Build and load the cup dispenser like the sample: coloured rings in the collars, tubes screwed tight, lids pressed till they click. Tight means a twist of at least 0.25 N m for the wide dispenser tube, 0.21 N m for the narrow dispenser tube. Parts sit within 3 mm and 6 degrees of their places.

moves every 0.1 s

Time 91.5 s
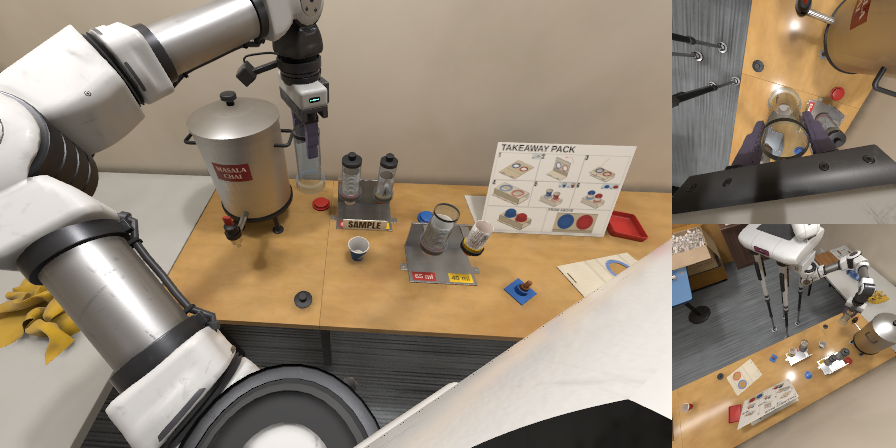C548 R492573365499600500458500591051e434533295

R564499499500510499500
R564500500500510499500e532499529
R564501499500510500500e533509534
R564502499500510500500e536514536
R564503499500510500500e540509531
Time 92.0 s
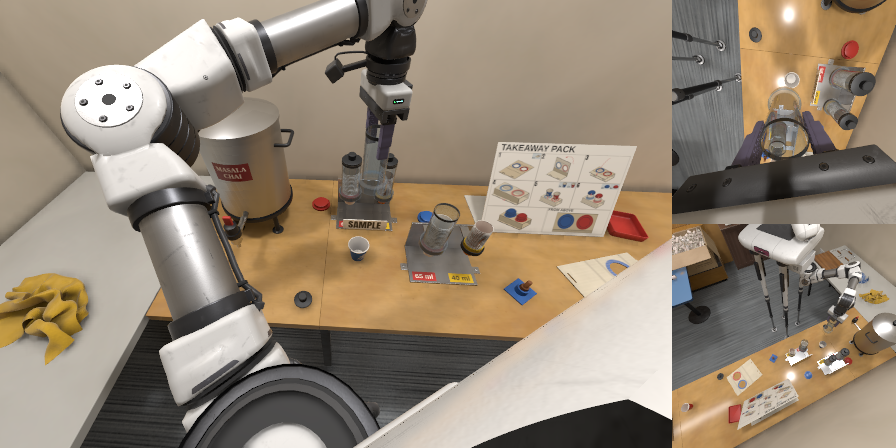C548 R527573365500600499475500597051e452534312

R563505499500510500500
R564505498501509499500
R564506497501509499500
R563507497500509500500
R563509496500508500500
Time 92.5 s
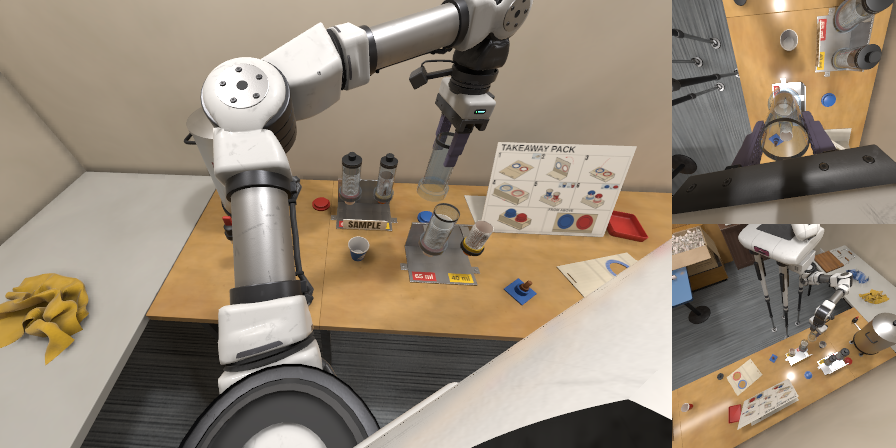C548 R561577363499600499492501600051e479536324

R563510496501507499500
R563510496501508499500
R563511496500508499500
R561513496500507500500
R556518496501507500500
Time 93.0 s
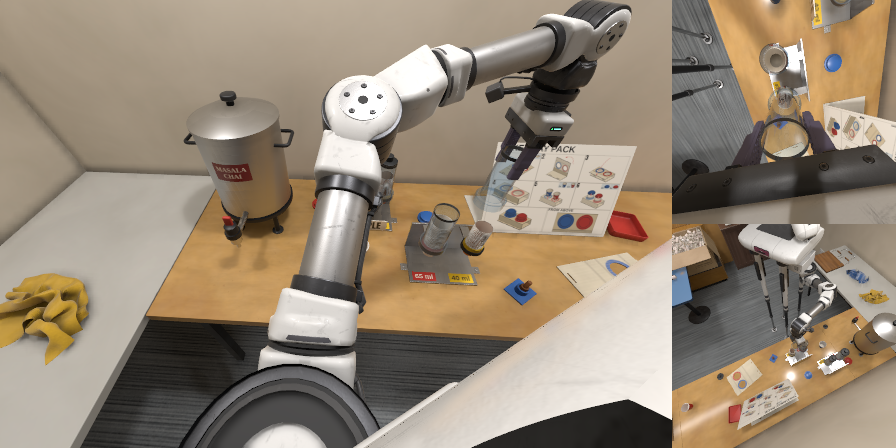C548 R595583360499600499506501600051e510541326

R539527498501505499500
R519534500
R505530501
R500521500500500500500
R500510500
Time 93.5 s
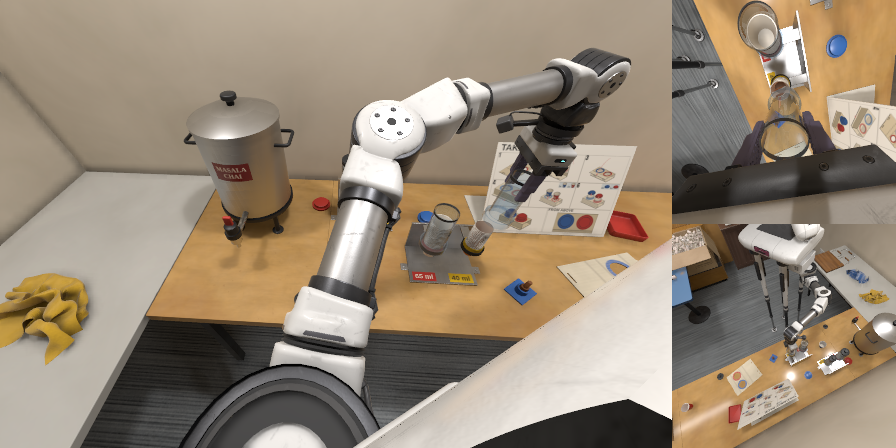C548 R603597359500600500510500600051e519548327

hold
hold
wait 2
R498502498500500503500
R497505496500500506500
R498508496501500509500
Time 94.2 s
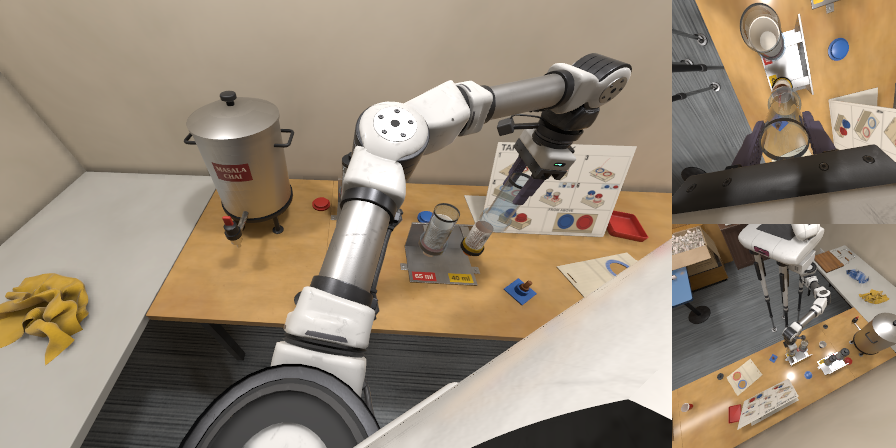C548 R603598359496600500510500600051e520549327

R499511499501500511500
R499513500501500509500
R500514500501500506500
R499512500
R500509500
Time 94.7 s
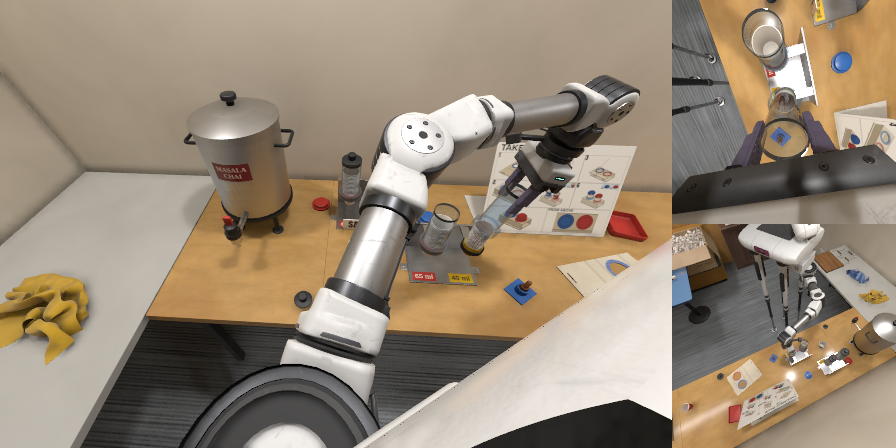C548 R602605358482598502510500600051e528552325

R498505501
R497503500
R496502500
R497502500
R497503500499500498500
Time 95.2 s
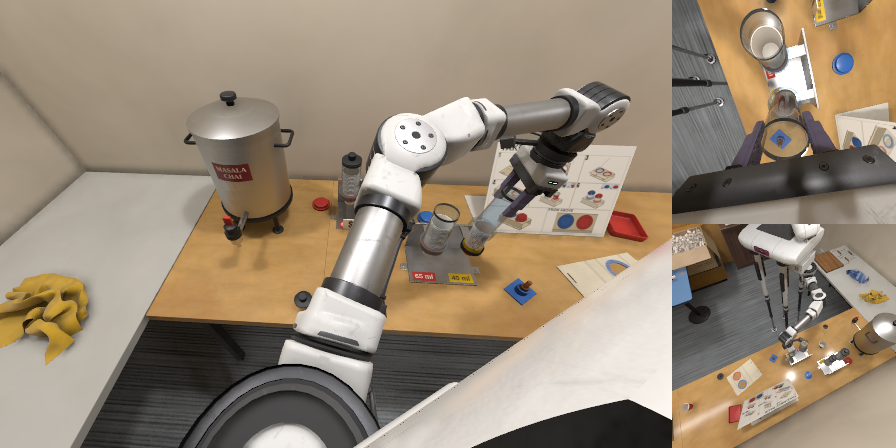C548 R601607358483598502510500600051e526552326

R497505500499500496500
R496507500499500493500e480505508
R496507500499500490500e473506510
R495505501499500490500
R495503501499500493500
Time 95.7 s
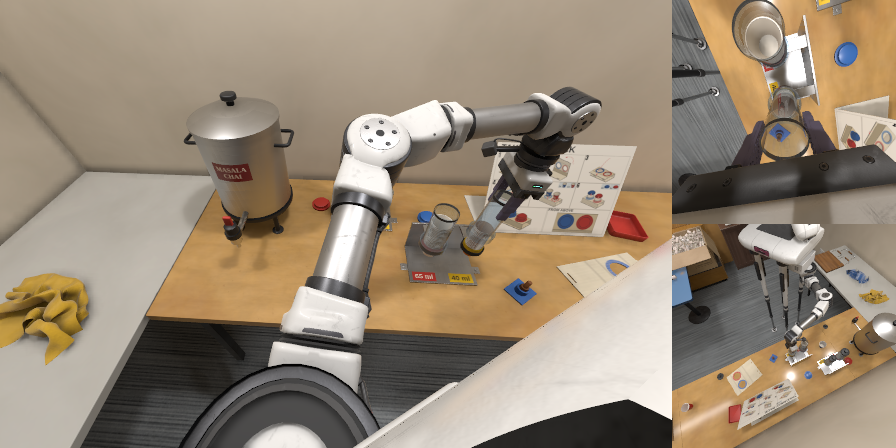C548 R599610359496600500510500600051e515554330

R497502500499500496500
hold
hold
hold
hold
R501506499
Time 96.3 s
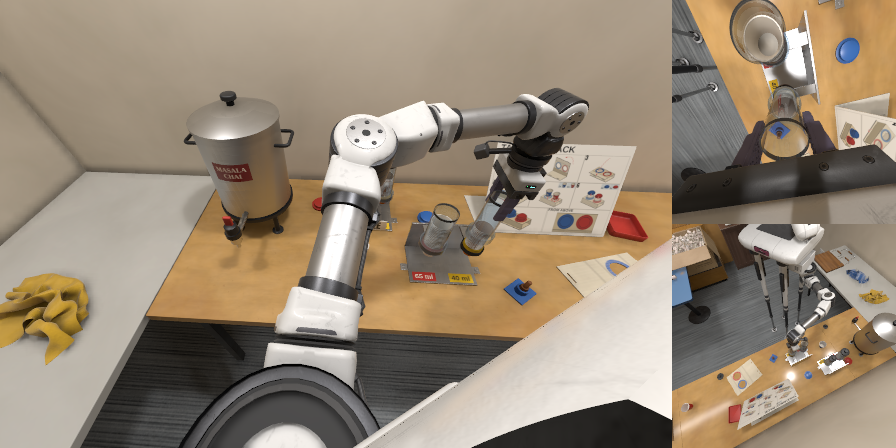C548 R598611359500600499510501600051e512555331

R501513499
R501519499
R500520500
R500517500
R500512500
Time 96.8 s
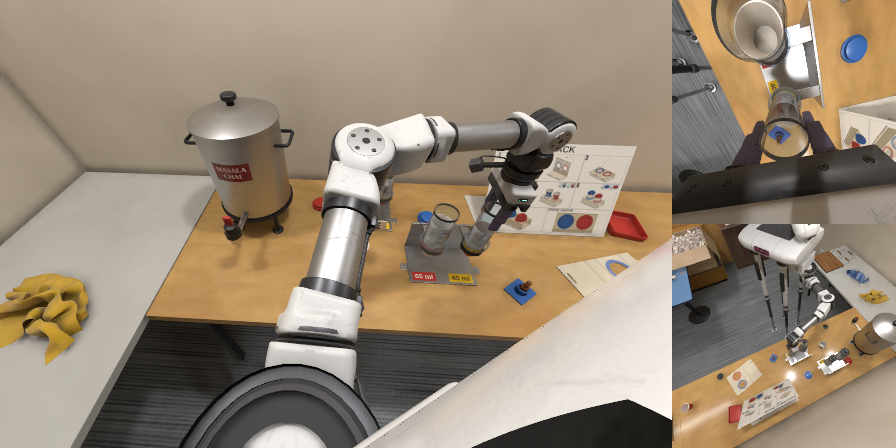C548 R598620358499600499510501600051e512559332

R500509500
R500507500
R500504499
hold
hold
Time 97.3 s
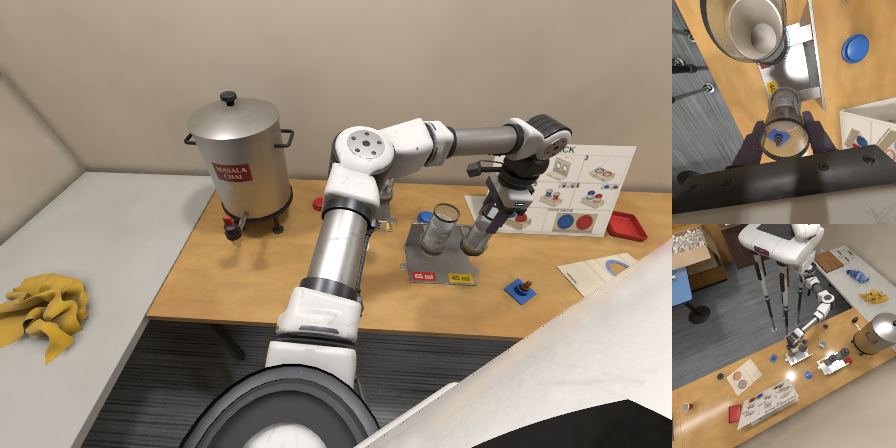C548 R598622359499600500510500600051e512560332

R500503499500514500500
R500503499500529500500
R500503499499543500500
R500503499499553500500
R500503499499558500500
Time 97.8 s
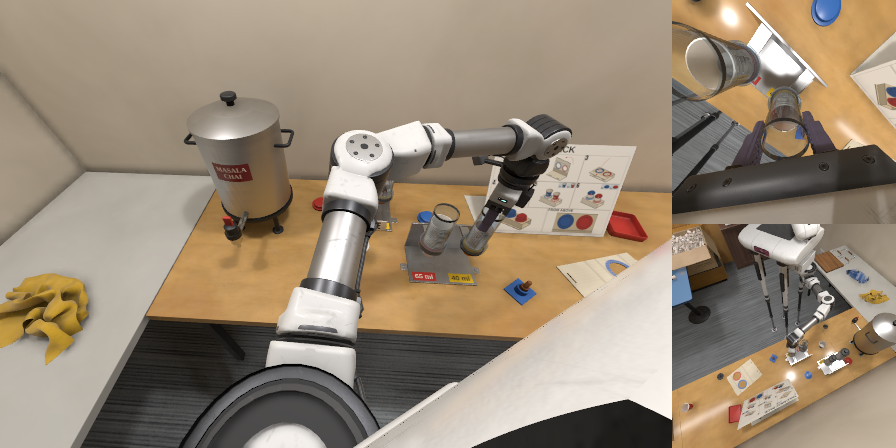C548 R598622359500600501571500571051e511561333

R500503498499559500500
R500503498499560500500
R500503498498560500500
R500503498498560500500
R499502498499559501500
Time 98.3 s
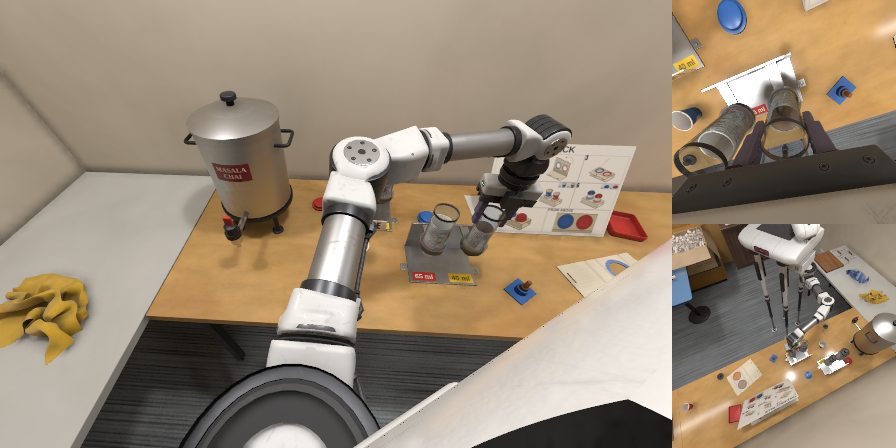C548 R599622359500600501595500470051e511564333

R499502498499559501500
R499502498499560501500
R498502498499560501500
R498502498499559501500
R498502498499559501500
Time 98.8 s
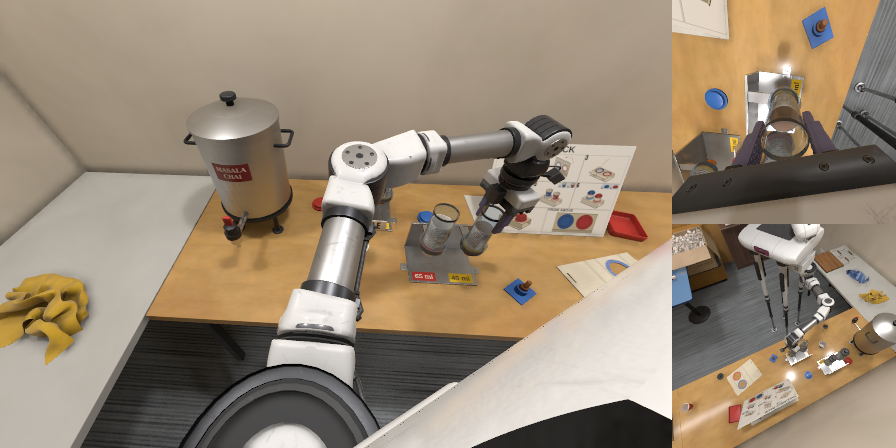C548 R599622359501600500518500402051e511566334

R498502498499559501500
R498502498499559501500
R497502499499559501500
R497501499499560501500
R497501499500560501500
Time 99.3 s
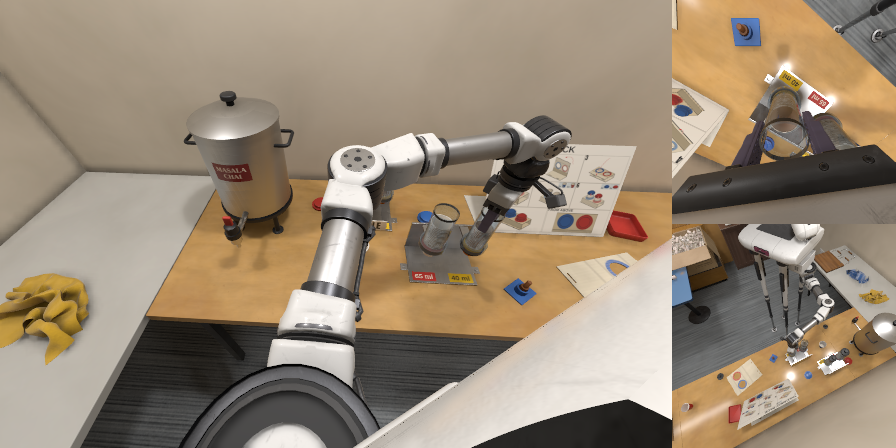C548 R599622358501600500421501439051e511568334

R498501500500559501500
R498501500500559501500
R498500500500559501500
R498499500500559501500
R498498501500559501500
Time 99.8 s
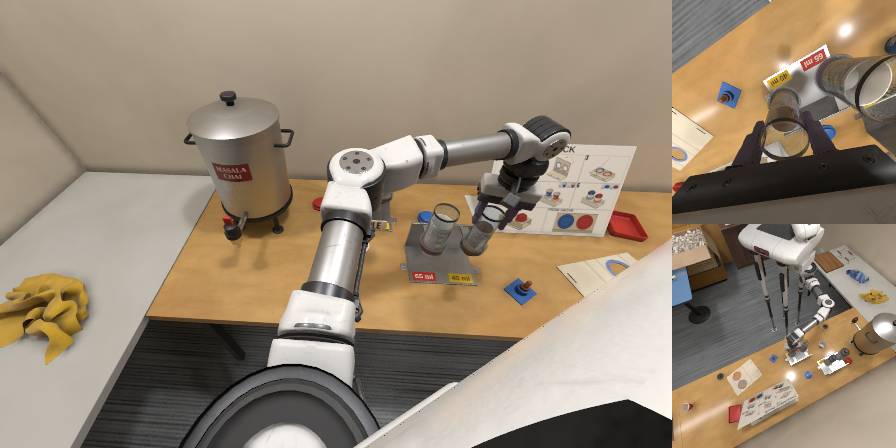C548 R598622358500600499409501543051e511569334

R499498501500557501500
R499497500500547501500
R500497500500535500500
R500496500500520500500
hold
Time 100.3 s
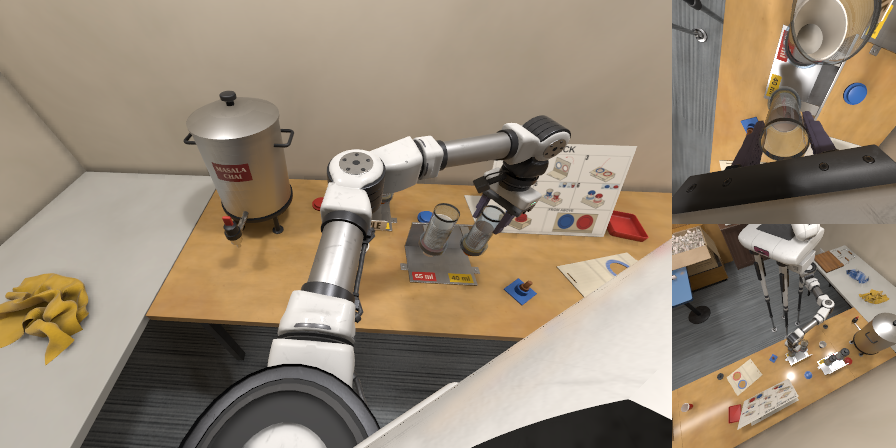C548 R598622358500600500454500589051e511570334

hold
hold
R500499500
hold
hold
hold
R500500500
hold
hold
hold
R500500500500500500513
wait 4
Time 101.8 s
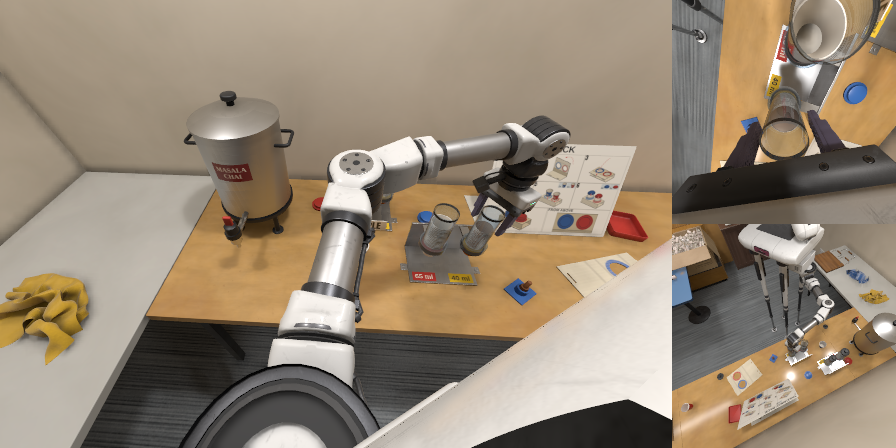C548 R598622358500600500454500589064e511570334

hold
R500500500500497500500
R500498500500486501500
R500497500500472501500
R500498499500457500500
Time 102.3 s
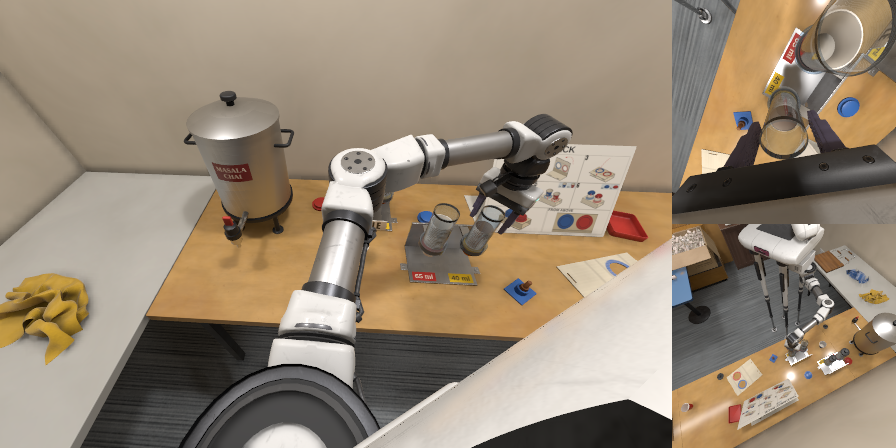C548 R598622358499600499430500571064e511569334

R500500500501446500500
R500501500501442500500
R500501500500442500500
R500500500500442500500
R500500500500441500500
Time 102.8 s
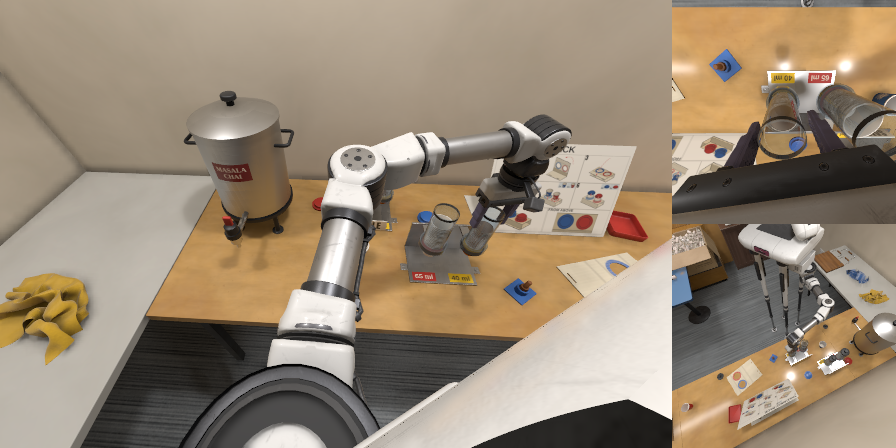C548 R598622358500600500404500473064e511568334

R500500500500441500500
R500501500500442500500
R500501500501442501500
R500501500501441501500
R500500500500441500500
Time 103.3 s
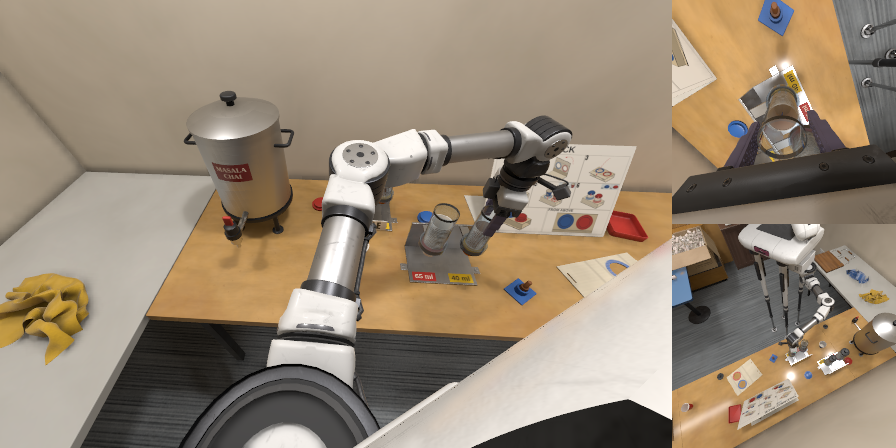C548 R598622358499600500480500402064e511566333

R500500500500442500500e499500500
R499500501501442500500
R500501500501442500500
R500500500501441500500
R500500500500441500500
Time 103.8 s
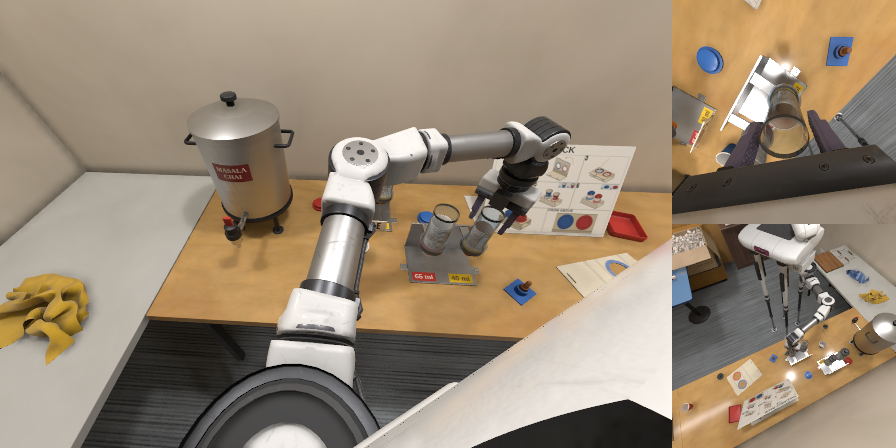C548 R598623358500600500577500437064e511564333

R500501500500442500500
R500501500500442500500
R500500500501441500500
R500500500501441501500
R500501500500442501500
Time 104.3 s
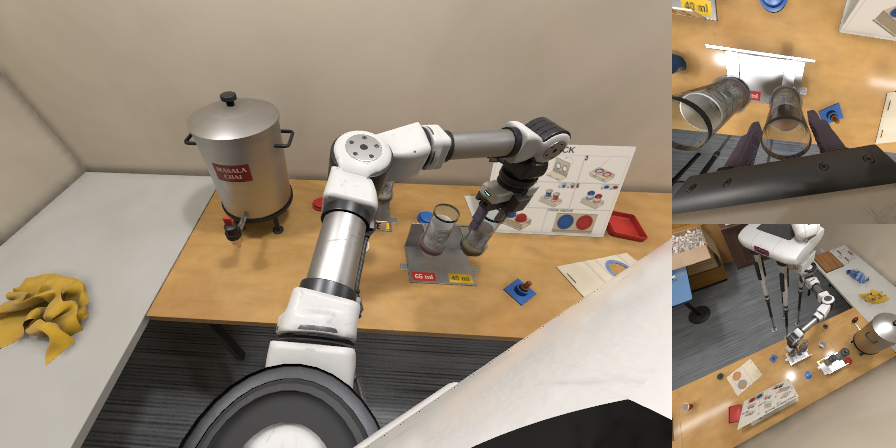C548 R598623358499600500592501539064e511562333

R500500500500442500500
R500500500500441500500
R500500500501444500500
R500500500501454500500
R500500500500466500500
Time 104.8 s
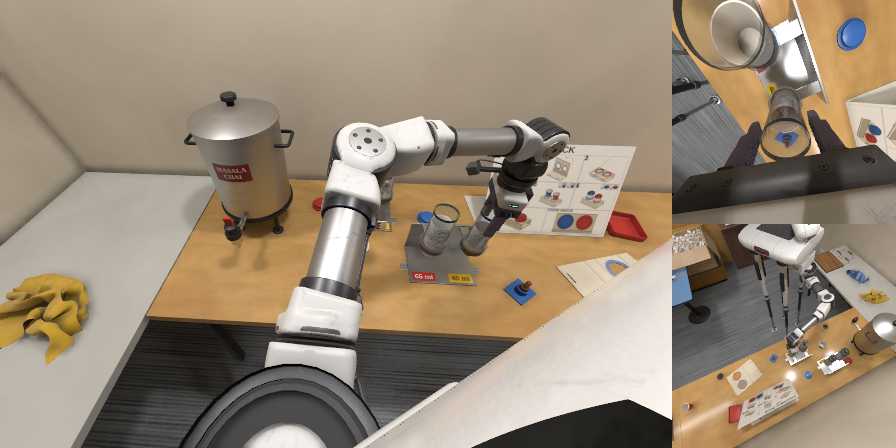C548 R598623358500600500520500598064e512558332

R500500500500481500500
hold
hold
R500501500500501500482
hold
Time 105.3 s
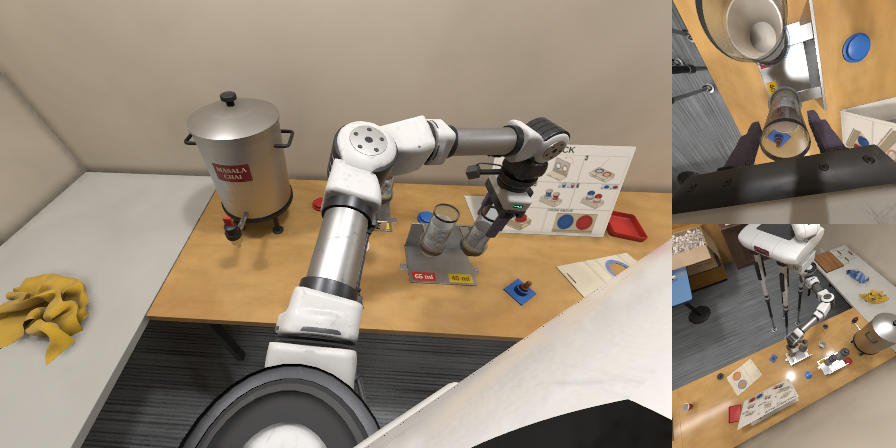C548 R598623358500600500510500599063e512558332

hold
hold
hold
R500500499499508500500
R500500499499521500500
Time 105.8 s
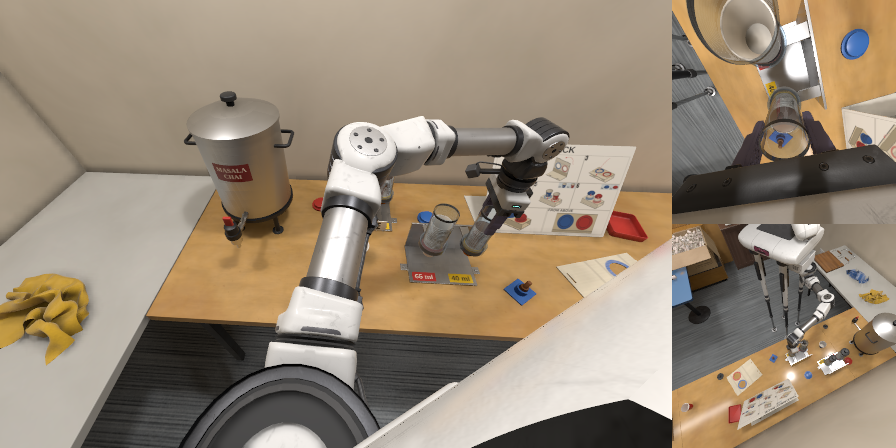C548 R598623359500600500519500598051e512558332

R500500499499537500500
R500500499499550500500
R499500498499556500500
R499500498499559500500
R499500498499559500500
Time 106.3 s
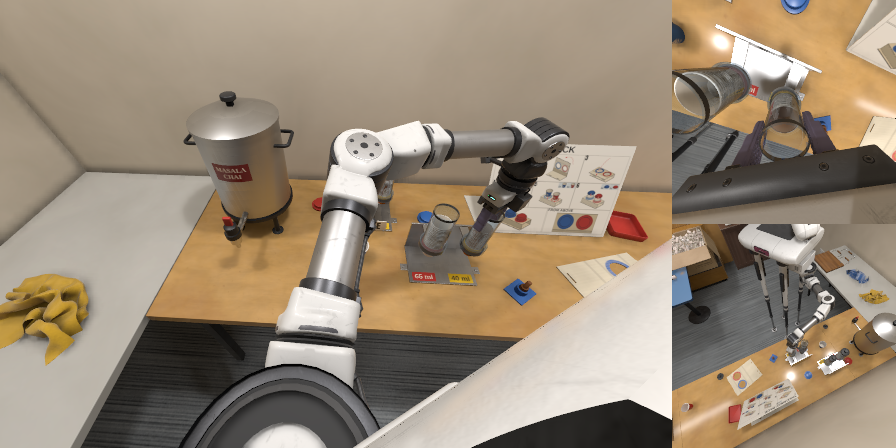C548 R598623359500600501591500542051e511561332

R499500497499559501500
R499500497499559501500
R498500497499560501500
R498500497499560501500
R498500497499559501500
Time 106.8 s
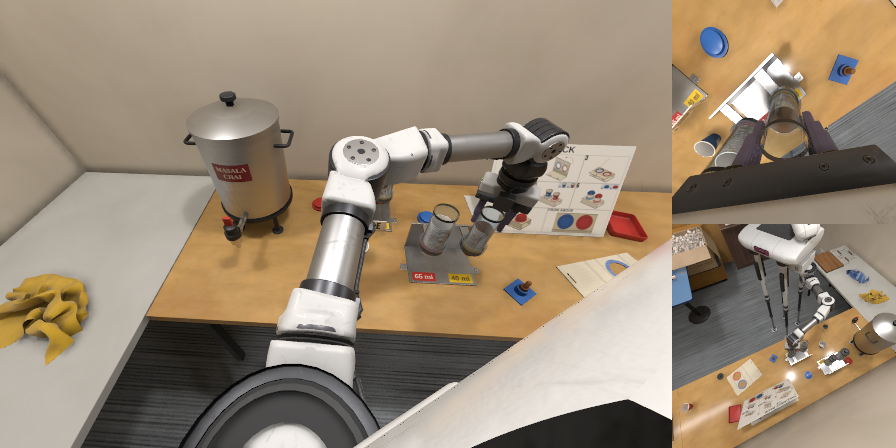C548 R599624359501600501579500439051e511564333

R497500497499559501500
R497500497499559501500
R497500498499559501500
R496500498499559501500
R496500498499559501500
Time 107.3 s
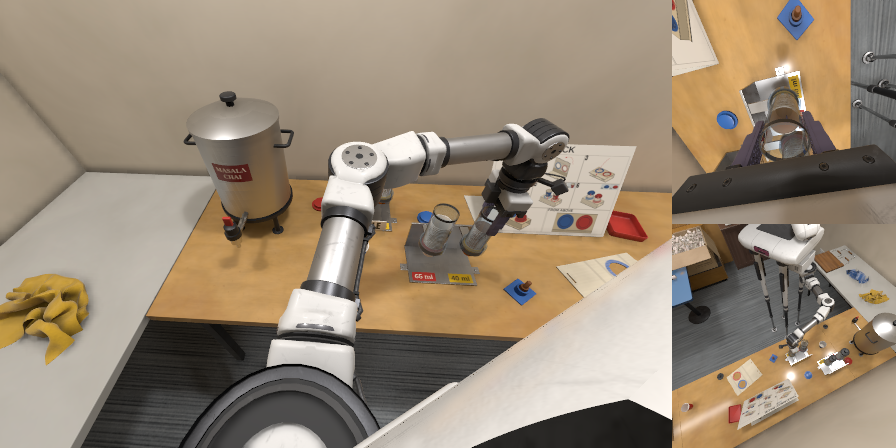C548 R599624358501600500483500401051e511566333

R496500499499559501500
R496500499500559501500
R497500500500559501500
R497500500500559501500
R497500500500559501500
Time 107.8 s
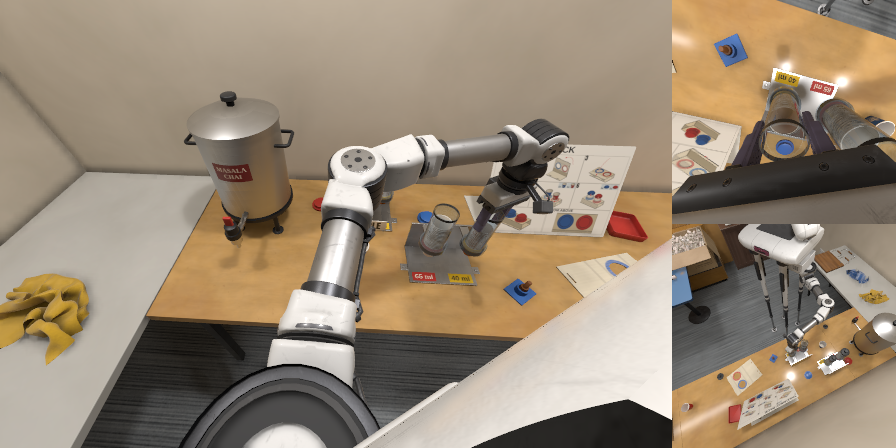C548 R599624358501600500405500470051e511568334

R497500500500559501500
R498500501500559501500
R498499501500559501500
R498499501500559500500
R499499500500552500500
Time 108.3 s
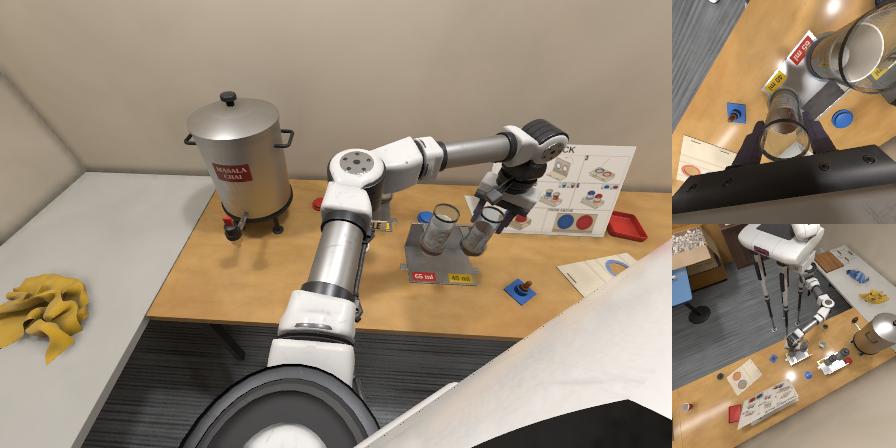C548 R598624358500600500429500570051e511570334

R499499500500541500500
R500499500500526500500
R500499500500511500500
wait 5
R500498499
hold
hold
R500498500500500500513
hold
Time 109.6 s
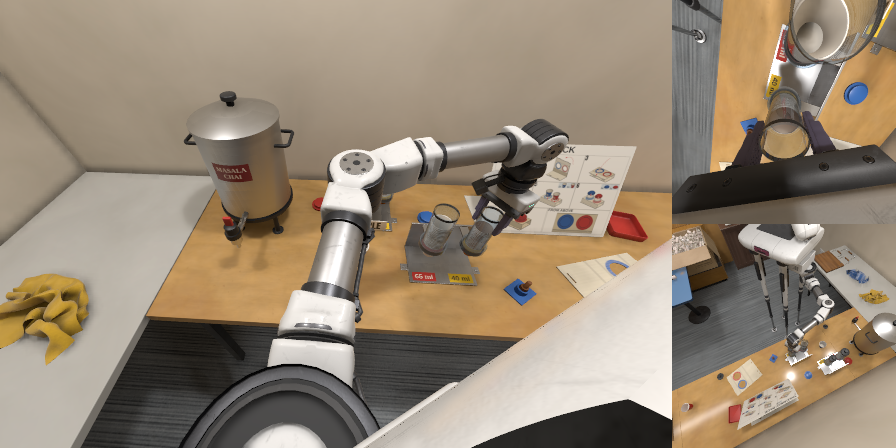C548 R598624358500600500454500589051e511570334

hold
hold
hold
hold
R500501500500497501500
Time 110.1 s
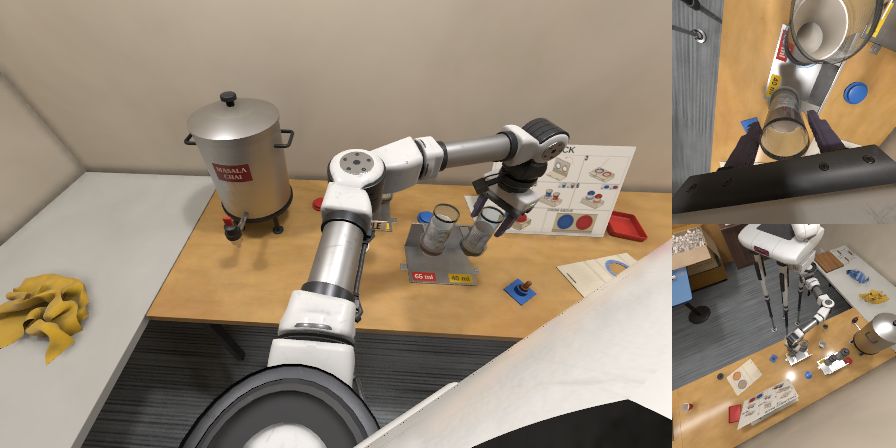C548 R598623358500600500453500589064e511570334

R500501500500485501500
R500500499500471500500
R500500500500457500500
R500500500500447500500
R500500500500443500500e499501500
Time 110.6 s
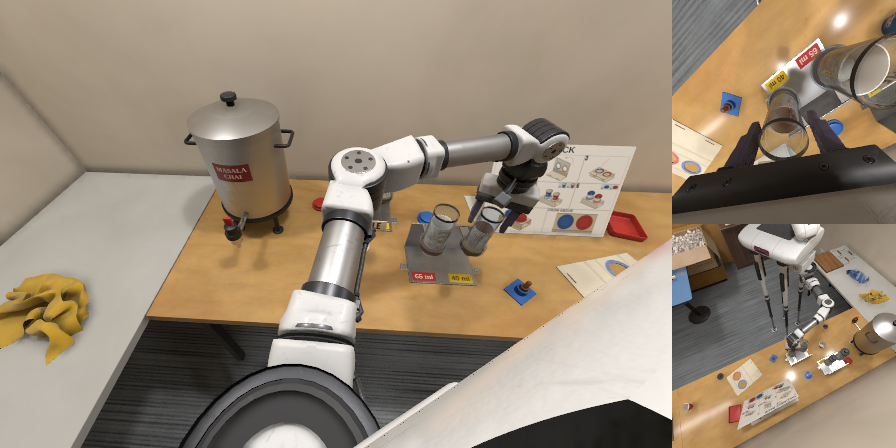C548 R598624358500600499407500537064e511569334

R500500500501442500500
R500500500501441500500
R500499500500441500500
R499500500500442500500
R499500501500444500500
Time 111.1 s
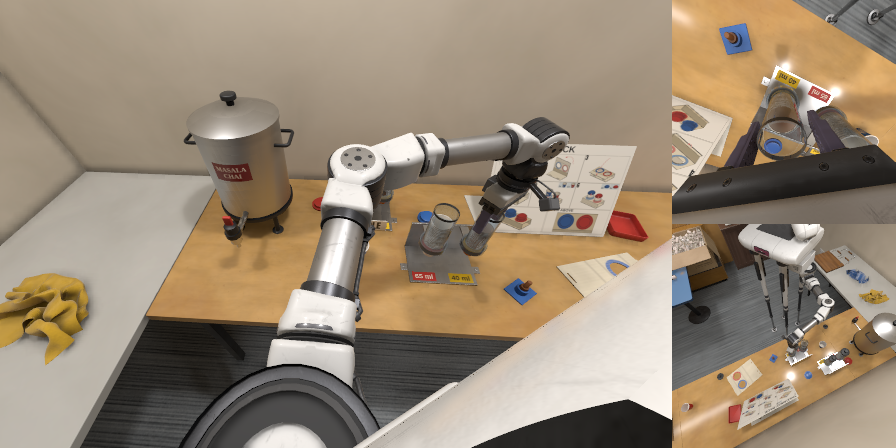C548 R598623358500600500424500435064e511568334

R500500500500453500500
R500500500500466500500
R500500500500482500500
hold
hold
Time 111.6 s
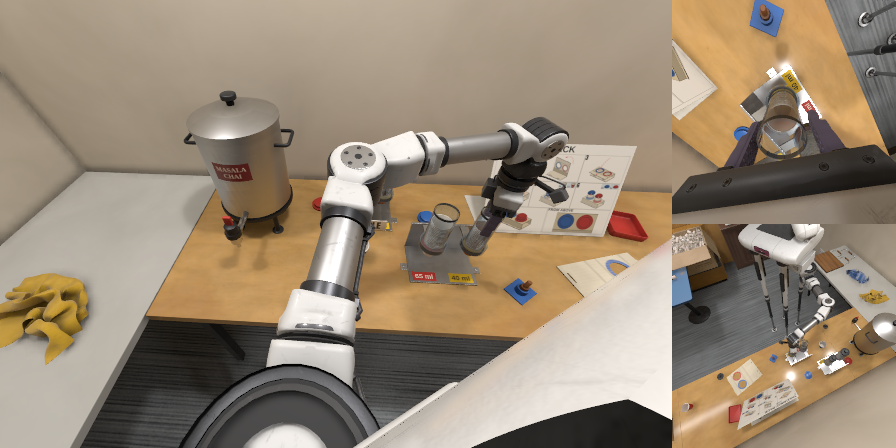C548 R598623358500600499457500410064e511567334

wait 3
R500501500
hold
hold
R500500500500500500482
hold
hold
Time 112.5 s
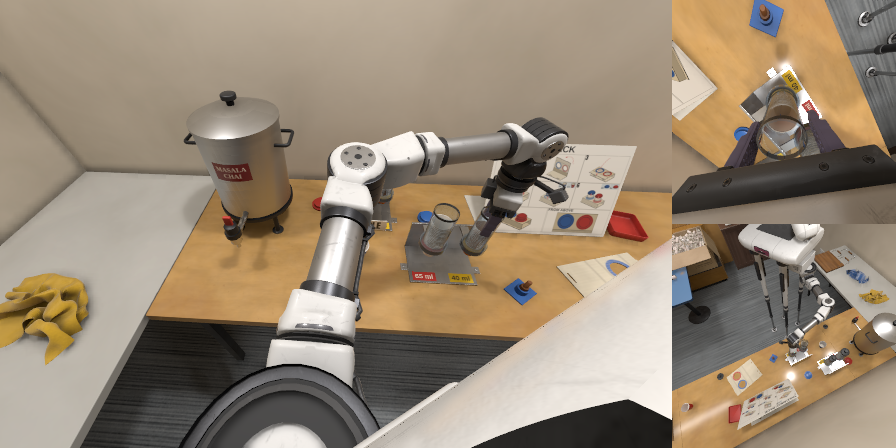C548 R598623358500600499457500410062e511567334

hold
hold
hold
hold
R500500498500508501500
R500500498500520501500
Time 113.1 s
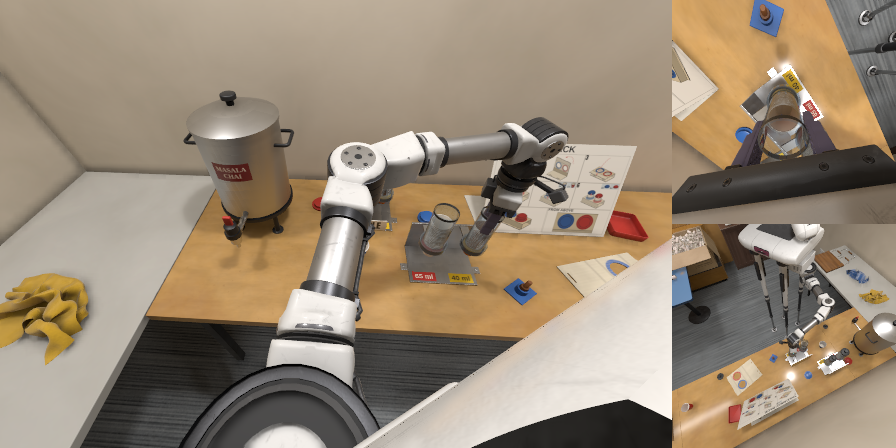C548 R598623359500600500453500412051e511567334

R500500498500534500500
R500500498500547500500
R499500498499554500500
R499500498499556500500
R499500497499556500500
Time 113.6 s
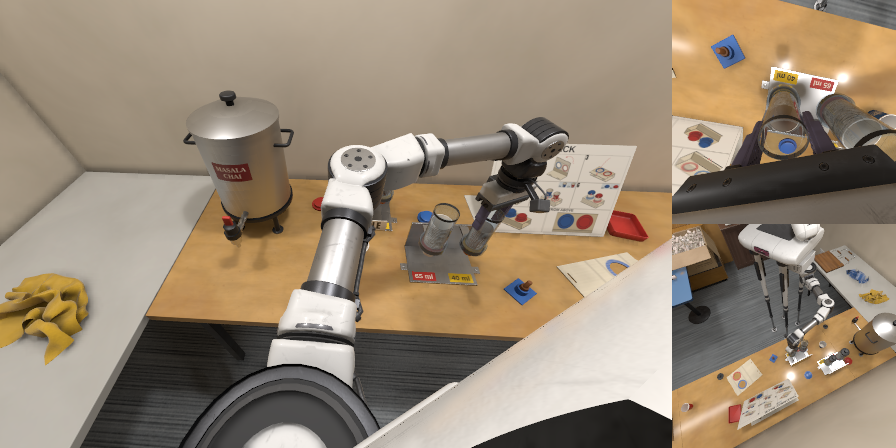C548 R598623359500600500403500474051e511568334

R499500497499557500500
R499500497499551500500
R498500498499541501504
R498500499500527500500
R499500500500513500500
